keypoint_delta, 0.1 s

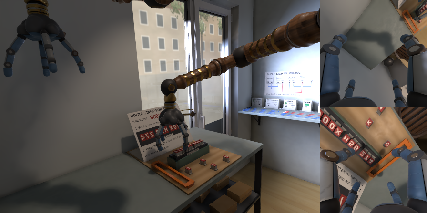R 40 339 808, 1 100 0, -78 0 -62, 146, tips 0 -84 179, 82 0 179, 0 81 179, -81 0 179. L -393 -51 607, 0 100 0, 78 0 62, 195, tips 0 110 179, 110 0 179, 0 -110 179, -110 0 179. Base. Camera 483, -1 18 98, 100 8 0

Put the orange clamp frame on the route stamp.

R473503478531501449466501553t500498500i498500500m500498500r502500500 L500500500499500500499500500 B500500500
